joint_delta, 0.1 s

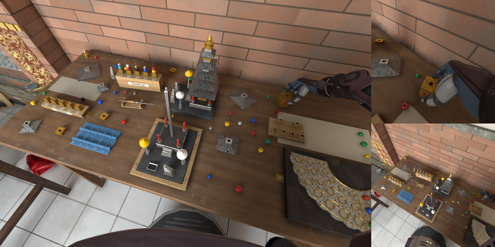R joints 80 52 -101 51 135 -40 -20, 616 -338 844, -2 42 -91, 100 6 0, 32, tips 12 9 104, 13 70 105, 6 37 62, -9 33 56, -18 33 50. Torso joints 614. Base. Head 7 56. Camera 122 5 1323, 56 7 -83, 11 -99 0

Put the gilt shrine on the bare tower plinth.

R500500500500500500501495t500506500i500495500m500500500r500500500l500500500 E499500
